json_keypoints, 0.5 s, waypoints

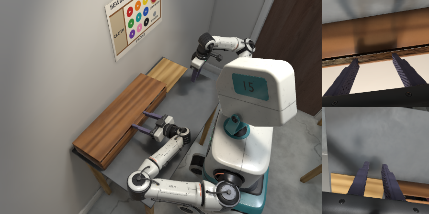R 310 -360 163, 9 -2 -100, 24 97 0, 30. L 499 -26 116, 92 -22 -32, 23 97 0, 80. Base. Camera 200 529 1107, 19 -55 -81, -94 -34 1
{"right": {"points": [300.0, -358.0, 282.5, 304.4, -385.0, 162.9, 316.3, -336.0, 162.9]}, "left": {"points": [388.8, 0.9, 155.2, 510.9, 23.0, 116.4, 487.6, -74.2, 116.5]}, "base": [0.0, 0.0, 0.000]}

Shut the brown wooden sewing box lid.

{"right": {"points": [299.9, -358.1, 282.6, 304.3, -385.0, 163.0, 316.2, -336.0, 163.1]}, "left": {"points": [387.5, 1.1, 147.5, 508.4, 20.3, 107.3, 486.6, -70.9, 107.5]}}
